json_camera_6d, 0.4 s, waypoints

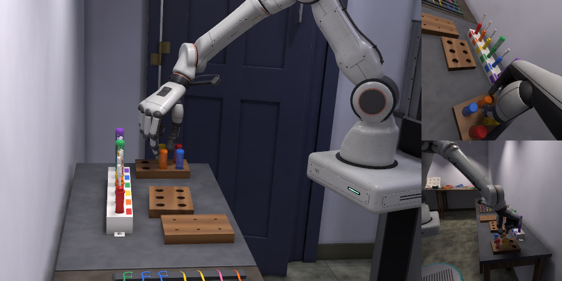R -142 22 1693, -6 96 27, -66 16 -73, 17, tips 21 39 177, 21 92 179, 9 62 105, -14 57 94, -31 56 84. Base. Camera 588, 6 -96 -28
{"arm": {"position": [-0.142, 0.022, 1.693], "rotation": [0.750, 0.220, -0.623, -0.658, 0.165, -0.735], "gripper": 0.017, "thumb": [0.021, 0.039, 0.177], "index": [0.021, 0.092, 0.179], "middle": [0.009, 0.062, 0.105], "ring": [-0.014, 0.057, 0.094], "little": [-0.031, 0.056, 0.084]}, "base": [0.000, 0.000, 0.000]}

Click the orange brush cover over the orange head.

{"arm": {"position": [-0.143, 0.036, 1.697], "rotation": [0.750, 0.222, -0.622, -0.658, 0.164, -0.735], "gripper": 0.000, "thumb": [0.021, 0.046, 0.177], "index": [0.023, 0.080, 0.179], "middle": [0.009, 0.062, 0.104], "ring": [-0.014, 0.057, 0.094], "little": [-0.030, 0.056, 0.084]}, "base": [0.000, 0.000, 0.000]}
